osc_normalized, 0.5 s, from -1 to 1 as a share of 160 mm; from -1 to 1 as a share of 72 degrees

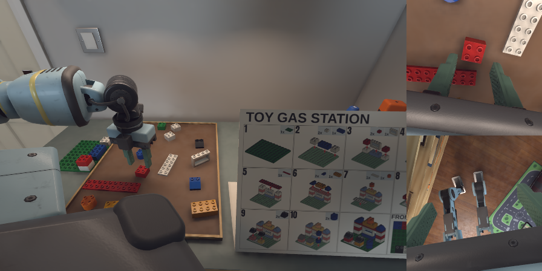R 339 -135 178, 0 0 -100, 0 -100 0, 110. L 270 497 63, -1 0 -100, 64 -77 0, 45. Base. Head 53 34. Camera 182 70 425, 50 66 -57, 80 -60 0

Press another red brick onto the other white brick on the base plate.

[0.000, 0.000, 0.000, 0.000, 0.000, 0.000, -1.00, 0.006, 0.020, -0.223, -0.001, 0.001, 0.005, 0.18, 0.000, 0.000, 0.000, 0.000, 0.000]
